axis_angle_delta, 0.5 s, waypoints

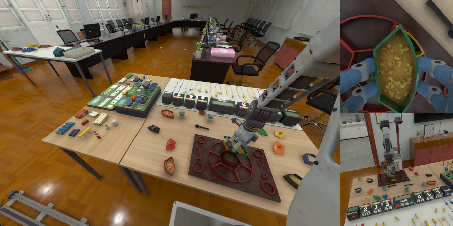R 683 -53 103, 0 0 -100, 66 -76 0, 50, tips 18 -33 146, 18 33 146, -18 33 146, -18 -33 146. Base. Head 15 42. Camera 258 212 654, 71 19 -67, 26 -97 0

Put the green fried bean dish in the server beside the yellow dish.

position: -2.2 -5.5 -0.9; rotation: -0.02 -0.01 -1.00 16.6; gripper: 3.5; thumb: 0.0 1.1 -0.2; index: 0.0 -1.7 -0.4; middle: 0.0 -1.7 -0.4; ring: 0.0 1.7 -0.4
base: 0.0 0.0 0.0
head: 0.1 -0.1
